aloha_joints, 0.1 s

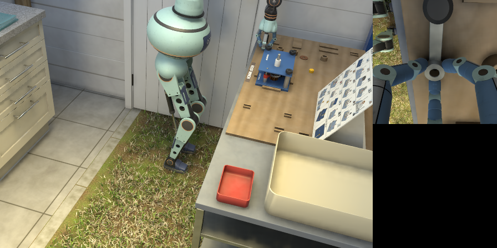R joints -4 31 125 0 19 34, 380 32 868, -1 1 -100, 87 -50 -1, 22, tips 0 -19 147, 15 10 146, -17 10 147. Torso joints 310. Base. Camera 460 -1946 1755, -18 79 -59, 96 27 8
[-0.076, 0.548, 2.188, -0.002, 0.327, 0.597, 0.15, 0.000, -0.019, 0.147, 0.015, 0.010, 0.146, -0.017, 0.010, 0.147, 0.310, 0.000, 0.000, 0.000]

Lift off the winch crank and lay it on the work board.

[-0.077, 0.548, 2.187, -0.008, 0.328, 0.604, 0.19, 0.000, -0.023, 0.147, 0.018, 0.012, 0.146, -0.020, 0.012, 0.147, 0.310, 0.000, 0.000, 0.000]
